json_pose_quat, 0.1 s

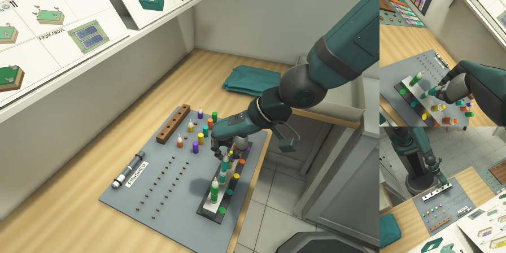R 537 120 962, 0 0 -100, 98 21 0, 3, tips 15 33 124, 17 58 125, 7 45 63. Camera 434 451 1383, 38 -62 -68, -87 -49 -4
{"arm": {"position": [0.537, 0.120, 0.962], "rotation": [0.001, 0.627, 0.779, 0.001], "gripper": 0.003, "thumb": [0.015, 0.033, 0.124], "index": [0.017, 0.058, 0.125], "middle": [0.007, 0.045, 0.063]}}

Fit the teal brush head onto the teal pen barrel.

{"arm": {"position": [0.538, 0.120, 0.960], "rotation": [0.001, 0.627, 0.779, 0.003], "gripper": 0.000, "thumb": [0.017, 0.043, 0.121], "index": [0.018, 0.048, 0.122]}}
